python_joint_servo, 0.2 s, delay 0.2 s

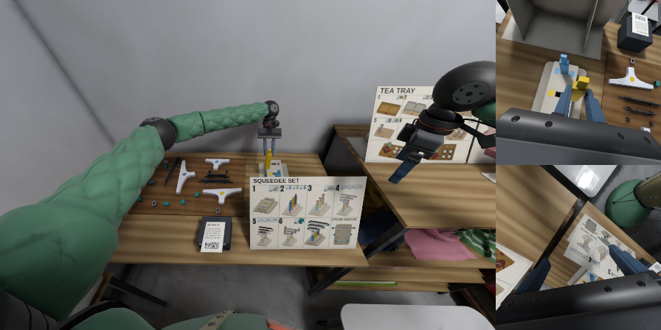R joints 106 79 -92 135 -78 97 2, 522 -376 383, 0 1 -100, -82 58 0, 110. L joints 80 18 -87 72 113 -105 -117, 792 -29 186, -60 -5 -80, -8 100 0, 25. Torso joints 696. Base. Camera 147 4 700, 73 8 -68, 11 -99 0
right.servo_j([1.853, 1.372, -1.607, 2.348, -1.368, 1.696, 0.031])
right.gripper.move(0.110)
left.servo_j([1.393, 0.306, -1.521, 1.260, 1.975, -1.832, -2.046])
left.gripper.move(0.025)
torso.move(0.696)
base.move(0.000, 0.000, 0.000)

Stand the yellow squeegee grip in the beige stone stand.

right.servo_j([1.855, 1.369, -1.606, 2.350, -1.366, 1.697, 0.036])
left.servo_j([1.365, 0.186, -1.537, 1.072, 2.048, -1.887, -2.090])
left.gripper.move(0.001)
